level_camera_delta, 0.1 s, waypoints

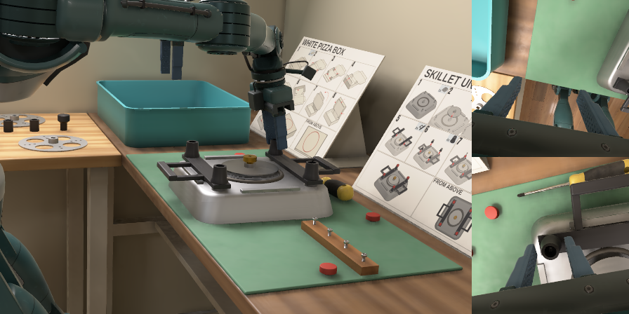R 104 343 1463, 18 98 7, 38 0 -92, 41. L -132 230 1602, 1 100 0, 36 -1 -93, 80. Base. Camera 1241, 1 25 97, 100 -6 0

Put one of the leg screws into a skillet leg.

R502479493500501500500 L500500500500499500500 B501501500
